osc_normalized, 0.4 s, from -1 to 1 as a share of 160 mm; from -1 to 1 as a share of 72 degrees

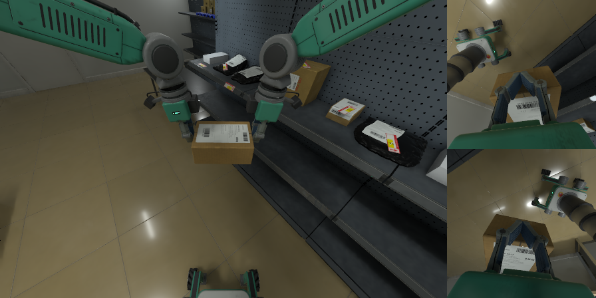R 470 -81 159, 0 10 -99, -100 0 0, 0. L 470 110 156, 0 -13 -99, 100 0 -1, 0. Base. Head 0 45. Camera 126 17 459, 70 -1 -71, 0 -100 1

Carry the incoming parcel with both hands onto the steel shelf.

[0.002, -0.044, -0.004, 0.004, 0.000, 0.000, 1.00, 0.001, -0.045, 0.003, 0.003, 0.000, 0.000, 1.00, -0.044, -0.598, -0.153, 0.000, 0.000]
